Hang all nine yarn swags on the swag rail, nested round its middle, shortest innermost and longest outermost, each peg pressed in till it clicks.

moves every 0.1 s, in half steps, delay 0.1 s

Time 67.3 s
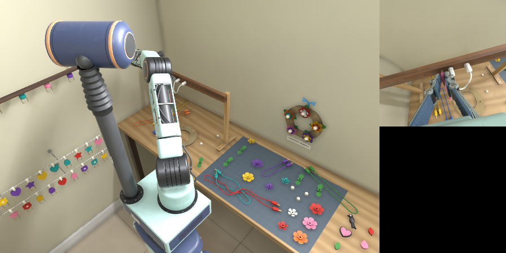C540 R459694581549571551572500431014e461620469

hold
hold
hold
R511500514
R519500522
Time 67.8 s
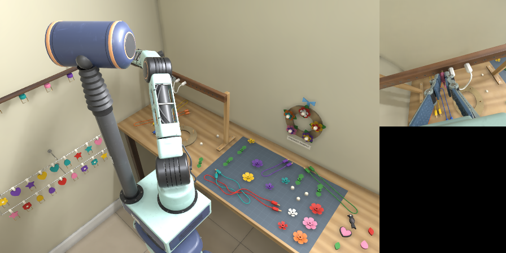C540 R459694582549571551572500431014e461621470

R520500524
R525500527
R525500527
hold
hold
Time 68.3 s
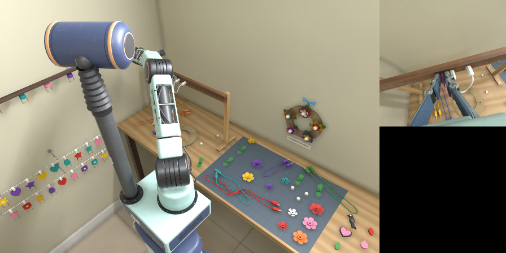C540 R460694583548572549572499431014e461622471

hold
hold
hold
hold
hold
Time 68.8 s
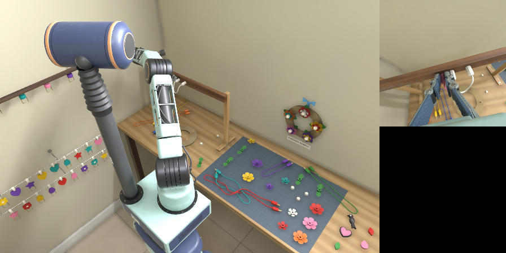C540 R460694583548572549572499431014e461622471

hold
hold
hold
hold
hold
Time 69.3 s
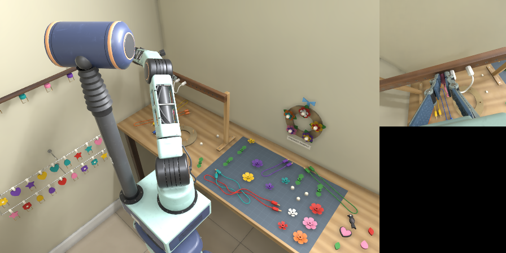C540 R460694583548572549572499431014e461622471

hold
R520500524
R522500526
hold
hold
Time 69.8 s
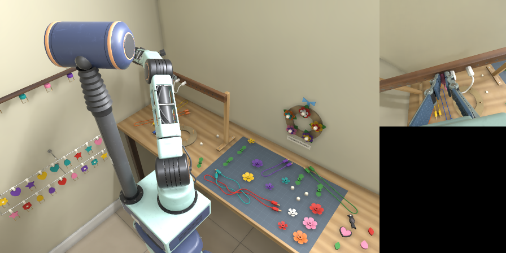C540 R460694583549572549572499431014e461623472

hold
hold
hold
hold
hold
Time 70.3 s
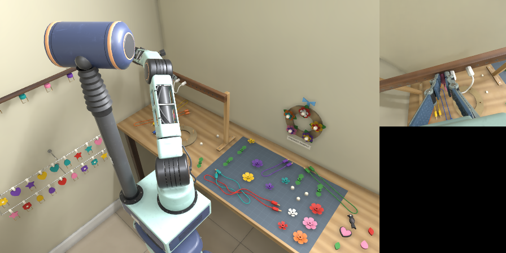C540 R460694583549572549572499431014e461623472

hold
hold
hold
hold
hold
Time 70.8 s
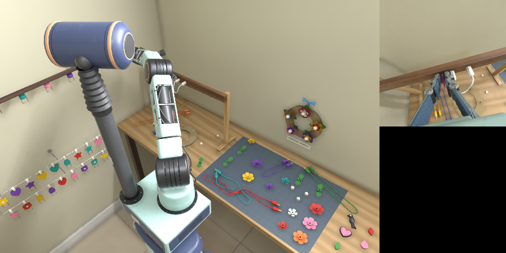C540 R460694583549572549572499431014e461623472

hold
hold
hold
hold
hold
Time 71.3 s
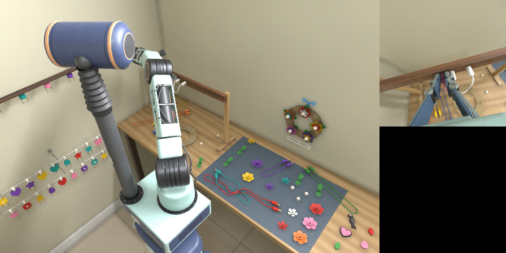C540 R460694583549572549572499431014e461623472

hold
hold
R522500526
R525500527
R525500529
hold
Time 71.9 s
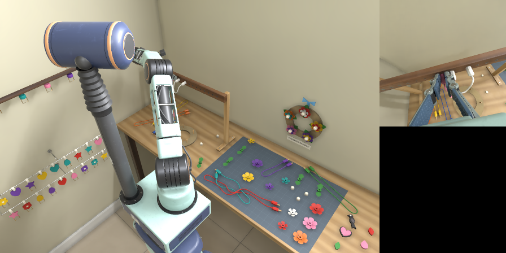C540 R460694583548572549572499431014e461623472

hold
R511500514e508496498
R499500504505498497510
R496500501504498499503
R496498501
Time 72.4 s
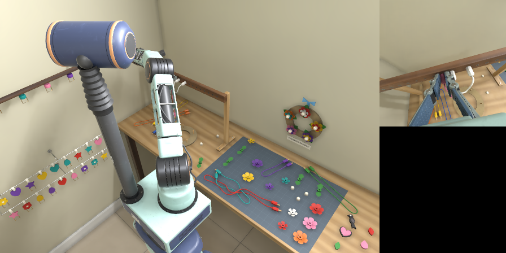C540 R460694584549571551572500431023e462622471

R499486496502500500500
R490470490500500500518
R468464468497504503500
R453472447494512508500
R456516434484530520500
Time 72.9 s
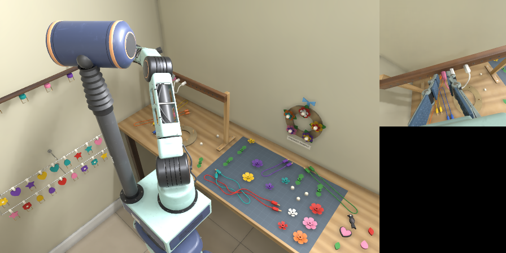C540 R454688577549573548570500428035e460618467

R471562433474546532500
R493590448472554539500
R505590460477556544500
R510580471482556547500
R510568479486556548500
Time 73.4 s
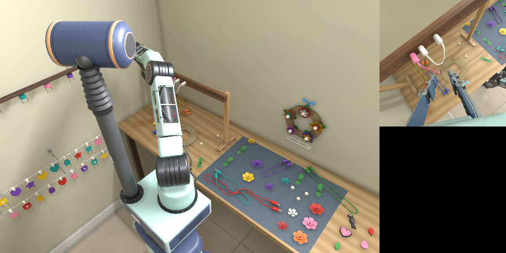C540 R452708564531595510528501404036e464629476

R509560486491556549500e574528518
R508554488497556552500
R508548492504556552500
R508546492507556552500
R507542494513556548500
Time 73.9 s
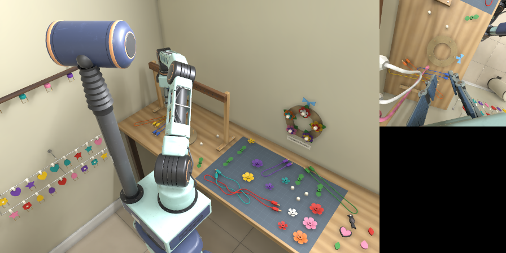C540 R453722561487599503476500403036e486630476

R509542496519558547500
R510540498525556546500
R510542498530556542500
R512542497533556540500
R512542497537556535500
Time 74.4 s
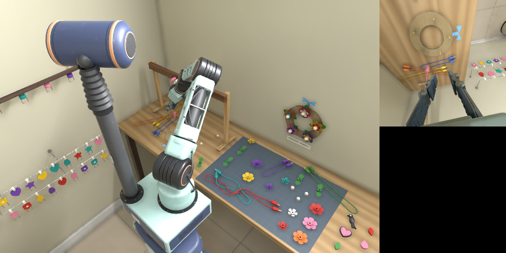C540 R455734560459582540430500429036e508625464

R514542497541556530500
R512540497545556525500e566568502
R512538497546554521500e548590522
R512536497545552517500e529608539
R512530497540546512500
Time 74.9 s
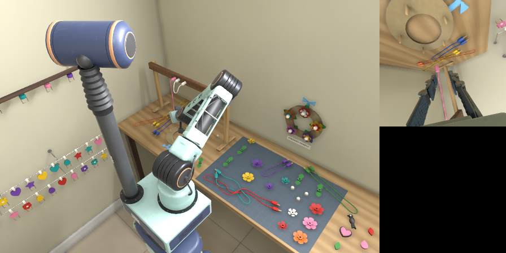C540 R459744559476549584404500473036e523644467

R509524496532536505500
R506512499519520502500
R502506500508508500500
R502500502
hold
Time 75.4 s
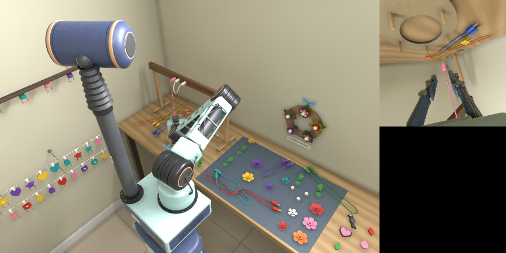C540 R460747559491534594401500490036e522659472

hold
R504504509502486500500
R511508520504472501500
R519512531505458503500
R518516535505450503500e577558442
R512520536504454501500e571590443
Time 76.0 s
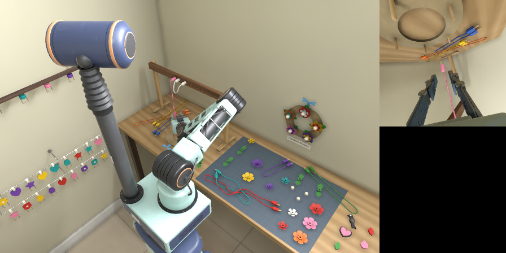C540 R462749564469531590406499467036e534665464

R504520536504466501500
R497516531502480500500e528590469
R495510524502490500500
R497504513
hold
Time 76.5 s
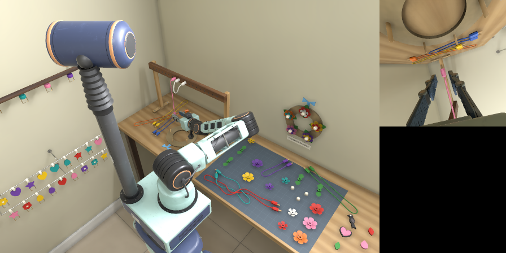C540 R462753572449528581415500447036e541683457

hold
hold
R493500506
R486502511
R485504516
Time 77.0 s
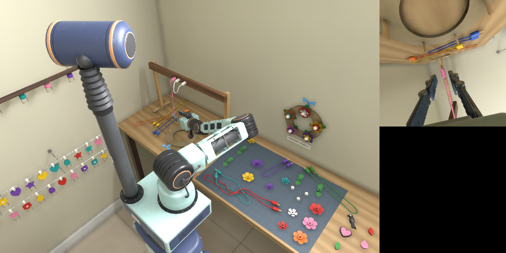C540 R460753573449528581415500447036e540684459

R488504519
R491504516
R492504510
R497502505
hold
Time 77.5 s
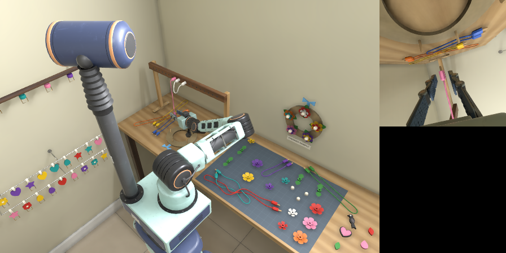C540 R458754577449528581415500447036e537685461

hold
R500500500500500500464
hold
hold
hold
hold
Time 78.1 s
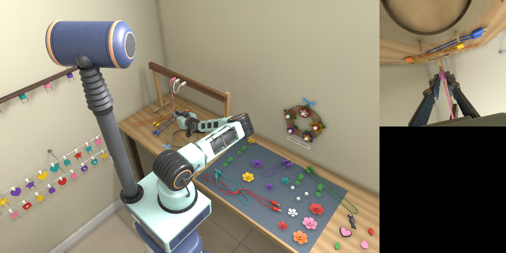C540 R458754577449528581415500447015e537685461

hold
hold
hold
R488490490
R475478479500498498500
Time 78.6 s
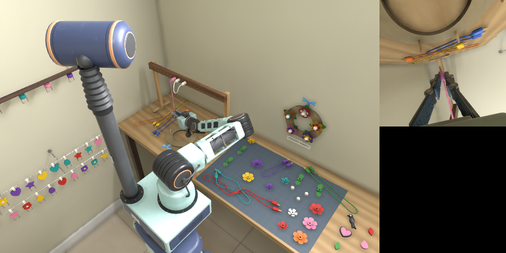C540 R457754576449528581415500447014e537684462

R462458468500492490500
R454440459497484478500
R455420455494472464500e469344509
R461408453493462452500
R485408462492454444500
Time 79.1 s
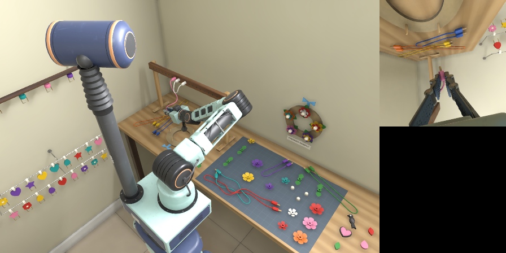C540 R447736565444543570429518432014e531651463

R512414471491450441500
R539420481492452438500
R547422483494452438500
R543428482492450438500
R542430485492450436500
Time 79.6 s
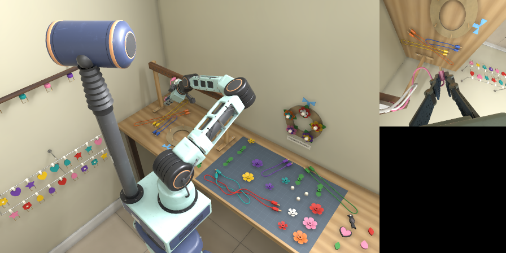C540 R454715559453578542484539409014e532640457

R536434486492452438500
R531436485492452438500e432452527
R531438485492452436500e426456527
R532442487492452436500
R535446490492452436500
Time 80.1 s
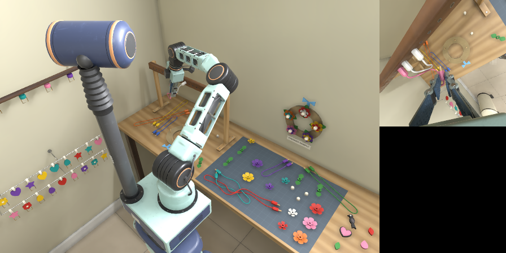C540 R463698555489597523545525414014e514627463

R538454496492454438500
R543478511495464452500
R547504526497476468500
R544518531498488484500e492520520
R530518526e504522516
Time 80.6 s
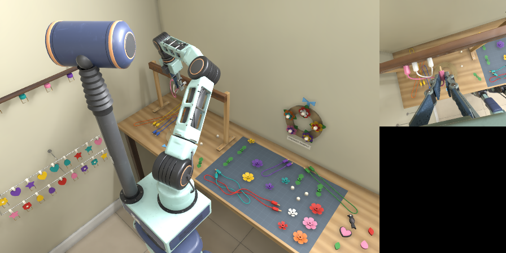C540 R473694559519596520572500431014e503625467

R513512513
hold
hold
hold
hold
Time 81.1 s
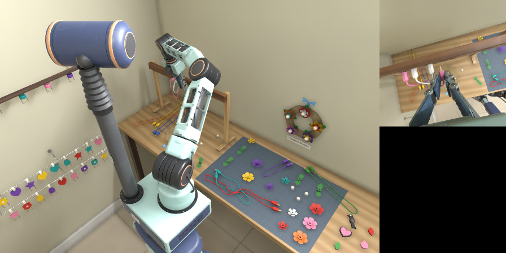C540 R475696560520596521572500431014e503627468

R506500507
R509500512
R509500512
R508500510
R511498512
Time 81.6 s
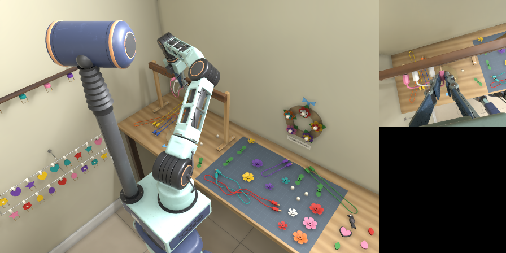C540 R476696562519596520573500431014e502628470

R514500515
hold
hold
hold
hold
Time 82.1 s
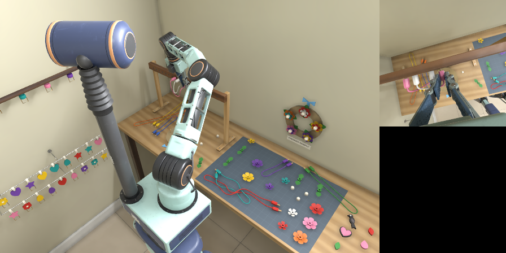C540 R478696564520596520572500431014e502629470

hold
R507500511
R514500517
R517500523
R520500524
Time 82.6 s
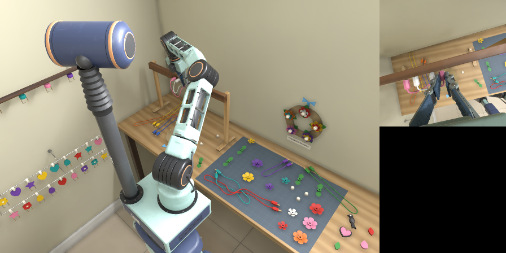C540 R479696565519596519572499431014e501630471

R517500521
hold
hold
hold
hold
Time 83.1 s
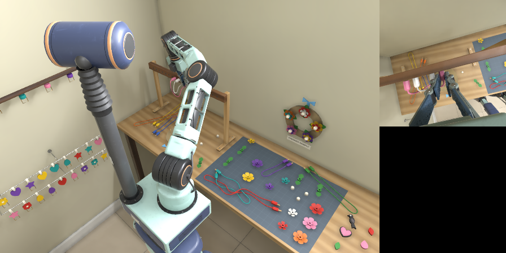C540 R479696565519597518572499431014e501631472

R515500519
R507500511
R498500502505500497510
R498500500503500497503
R498496500
R495486497e503498497
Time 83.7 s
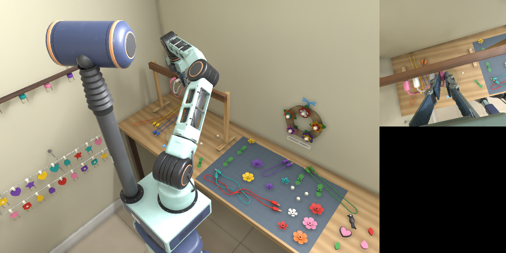C540 R479696565520596520572499431014e501629471

R489472496
R469458501504498499500
R452464513503500497500
R433482529505500495500
R418498545506500492500
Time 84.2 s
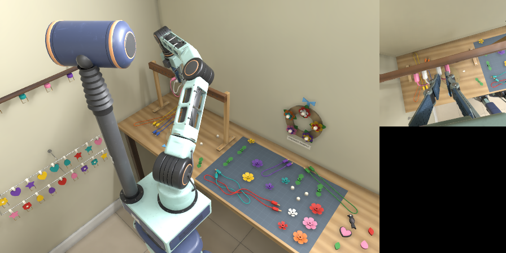C540 R469688568521595522572500431017e493628473

R416506547506500492500
R426510545507500494500e420538534
R460514533507500496500e452530523
R488518521e484518510
R502510510502500500500
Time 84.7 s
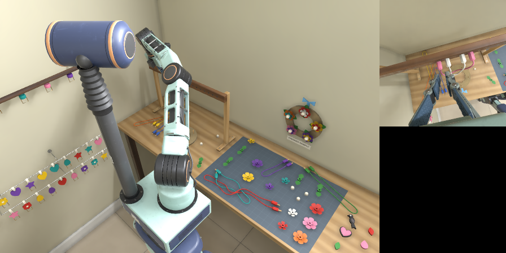C540 R455691577526593527572500431017e476636481

hold
R500500500
hold
hold
R500508502
R500514502
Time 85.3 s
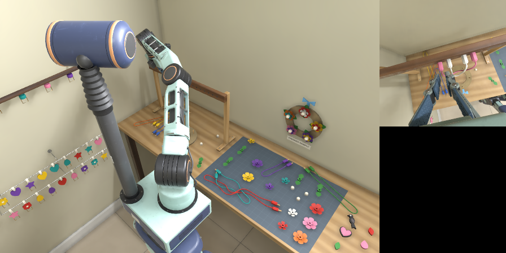C540 R455692578526593527572500431017e476637481

R500518502
R500518502
R500512500
hold
hold
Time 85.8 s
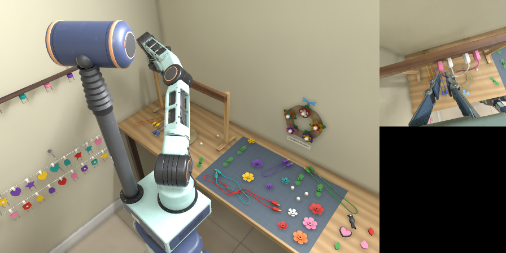C540 R455696578526593527572500431017e477638481

hold
R502500502500500500492
R505500505
R506500507
R506500509
R510500510
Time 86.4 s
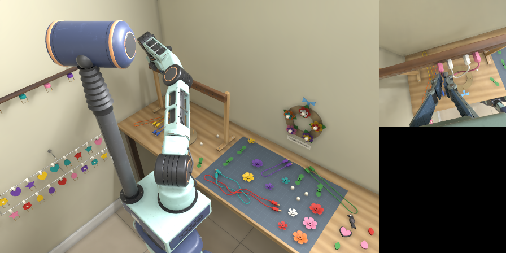C540 R456696579526593527572500431008e476639482

R515500513
R520500518
R526500525
hold
R523502521
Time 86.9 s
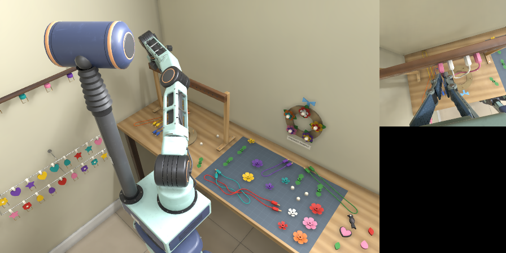C540 R456696580525594525572499431009e473641483

hold
hold
R506500507
R490500494
R490500492
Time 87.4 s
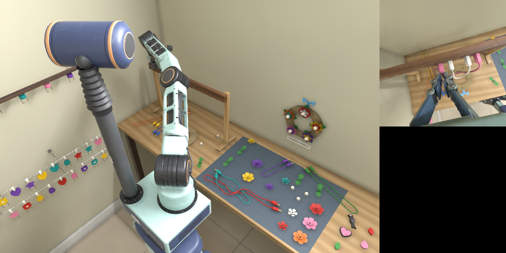C540 R456696580526593526572500430008e475639482

hold
hold
R500500500
hold
hold
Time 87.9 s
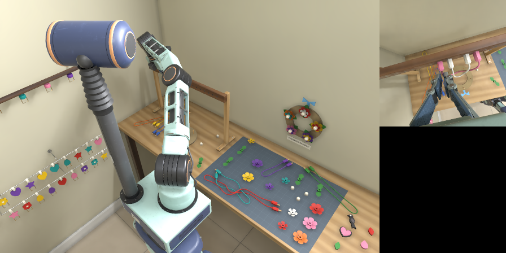C540 R455695579526593527572500431008e476638481

hold
hold
R498500500500500500509
hold
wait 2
R498498500
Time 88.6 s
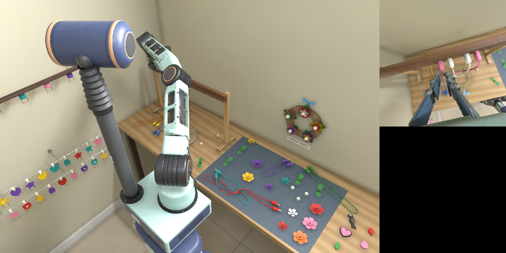C540 R455696579526593527572500431017e476638481

R495484497
R489470488500500500504
R472464467e504474489
R459468446500502500500e516464480
R488490429500504500500
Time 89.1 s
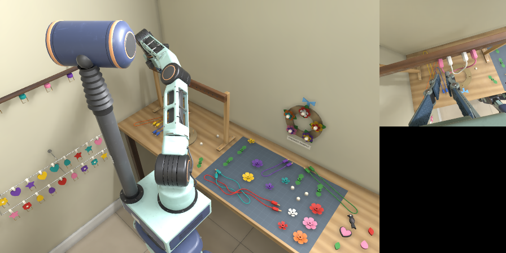C540 R450690574526593527572500431017e477632478

R533512417500506500500
R573528414498506500500e600446443
R591532422498506500500e598458441
R597534429498506500500e588466437
R601534428498506500500e581468433
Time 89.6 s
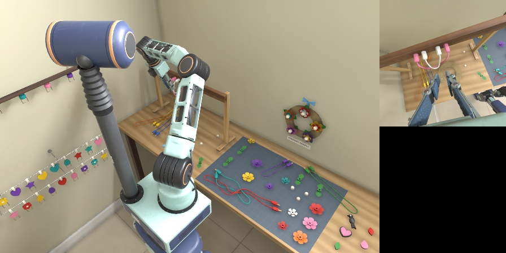C540 R464694553528592527569500427021e500619463

R601534428498506500500e573472430
R597532429496506501500e562474431
R599534429496506501500e556478428
R598534433498506500500e550482429
R600538434498506500500e546488432
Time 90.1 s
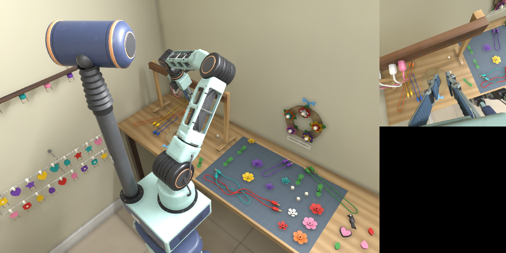C540 R491703534529593525565500424021e517612444

R599540441498506500500e544494439
R603548446500508498500e541502446
R602552452500508498500e539508454
R601556459498508500500e539516463
R604560462498510500500e540522468
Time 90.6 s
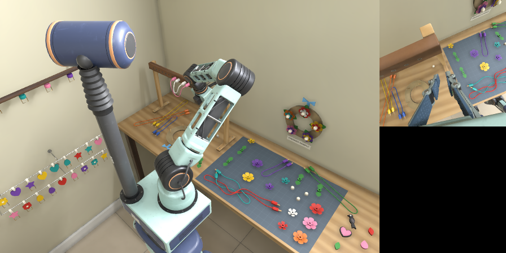C540 R518716519530593523560500420021e529613430

R603560465500508500500e539526473
R603560465500508498500e539528473
R603558465500508498500e539532475
R603560467500508500500e538534477
R603560467502508500500e536536478
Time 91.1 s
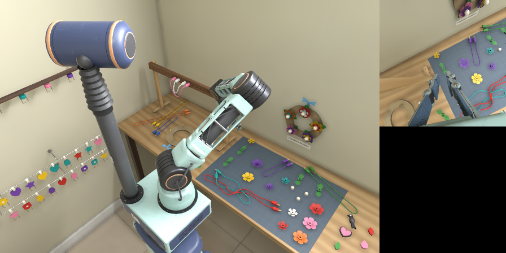C540 R546732510531593520554500416021e540621422

R601560467502508498500e536542478
R601560467500510498500e536544480
R603560467500510500500e535546482
R603560465500508500500e532548480
R603560465502508498500e532554480
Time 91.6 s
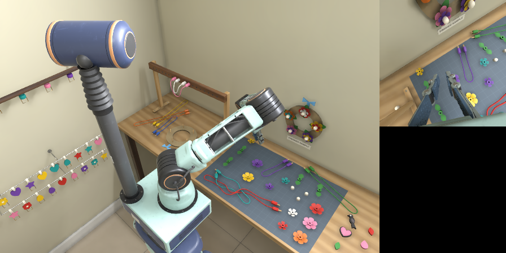C540 R574749501533593517546500411021e550634417

R601558467502508498500
R599560467500508498500
R584550473500506500500
R565540481502504500500
R547530489
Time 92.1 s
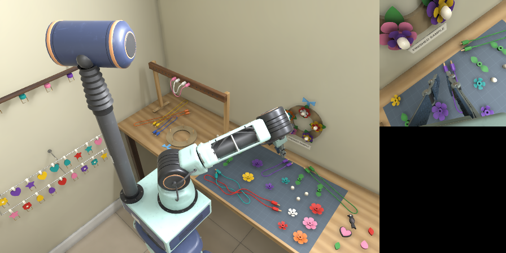C540 R599764493534593515541500409021e556648414

R532524495e510530500
R516512498500500498500e506518499
hold
hold
hold
